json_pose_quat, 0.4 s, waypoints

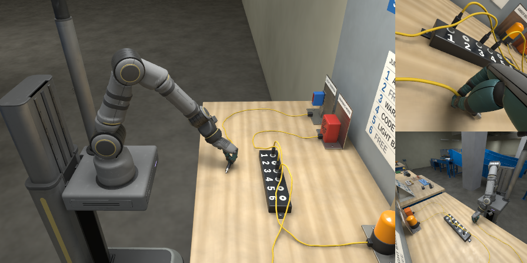R 466 90 17, 8 12 -99, 86 -51 1, 0, tips 12 39 104, 14 45 105, 5 38 53. Base. Camera 416 -850 773, -6 83 -55, 100 4 -4
{"arm": {"position": [0.466, 0.090, 0.017], "rotation": [0.034, -0.867, -0.492, -0.065], "gripper": 0.000, "thumb": [0.012, 0.039, 0.104], "index": [0.014, 0.045, 0.105], "middle": [0.005, 0.038, 0.053]}, "base": [0.000, 0.000, 0.000]}

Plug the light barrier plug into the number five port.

{"arm": {"position": [0.466, 0.093, 0.017], "rotation": [0.035, -0.858, -0.510, -0.058], "thumb": [0.014, 0.048, 0.100], "index": [0.016, 0.036, 0.101]}}
